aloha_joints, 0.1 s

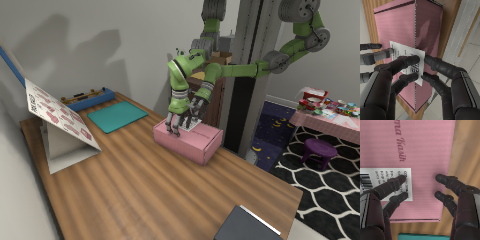R joints -18 23 51 21 37 -114 53, 614 -24 878, 1 0 -100, 100 7 0, 52, tips 19 -32 147, 18 35 146, -18 36 146, -18 -32 147. L joints -47 -42 85 47 -14 -76 80, 489 -36 866, 67 3 -75, -74 -5 -67, 5, tips 19 12 145, 18 -8 142, -18 -10 143, -18 10 145. Torso joints 729. Base. Camera 1058 344 1287, -65 -54 -54, -63 77 -1
[-0.821, -0.738, 1.481, 0.828, -0.242, -1.320, 1.403, 0.04, 0.019, 0.012, 0.145, 0.018, -0.008, 0.142, -0.018, -0.010, 0.143, -0.018, 0.010, 0.145, -0.322, 0.402, 0.887, 0.359, 0.652, -1.996, 0.916, 0.41, 0.019, -0.032, 0.147, 0.018, 0.035, 0.146, -0.018, 0.036, 0.146, -0.018, -0.032, 0.147, 0.729, 0.000, 0.000, 0.000]

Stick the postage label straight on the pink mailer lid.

[-0.805, -0.702, 1.452, 0.789, -0.225, -1.300, 1.383, 0.01, 0.019, 0.011, 0.144, 0.018, -0.006, 0.143, -0.018, -0.005, 0.143, -0.018, 0.006, 0.144, -0.320, 0.401, 0.884, 0.354, 0.655, -1.998, 0.916, 0.49, 0.019, -0.034, 0.146, 0.018, 0.044, 0.146, -0.018, 0.043, 0.146, -0.018, -0.039, 0.146, 0.727, 0.000, 0.000, 0.000]
